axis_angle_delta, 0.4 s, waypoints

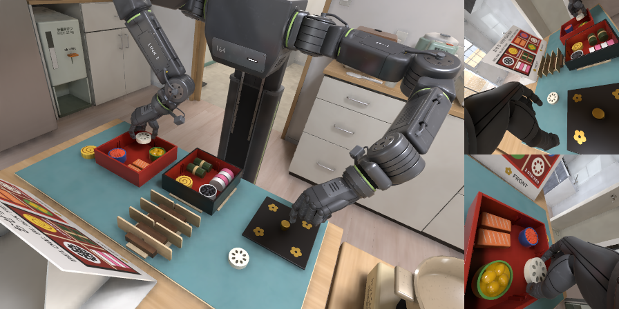R 417 -123 801, -18 -17 -97, 72 -69 -1, 26, tips 13 13 105, 12 67 105, 5 37 58, -8 34 52, -18 33 47. L 487 400 871, 0 0 -100, -62 78 0, 37, tips 12 -5 105, 13 -73 106, 5 -36 62, -8 -34 55, -18 -33 50. Base. Camera 927 381 1281, -75 -31 -59, -48 86 17

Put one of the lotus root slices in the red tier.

right position: 0.2 -2.6 -0.6; rotation: -0.08 -0.01 -1.00 6.7; gripper: 1.1; thumb: 0.0 0.4 0.0; index: 0.0 -0.4 0.0; middle: 0.0 0.0 0.1; ring: 0.0 0.0 0.0; little: 0.0 -0.1 0.0
left position: 0.0 0.0 0.0; gripper: 3.7; index: 0.0 0.0 0.0; middle: 0.0 0.0 0.0; ring: 0.0 0.0 0.0; little: 0.0 0.0 -0.1
base: 0.0 0.0 0.0
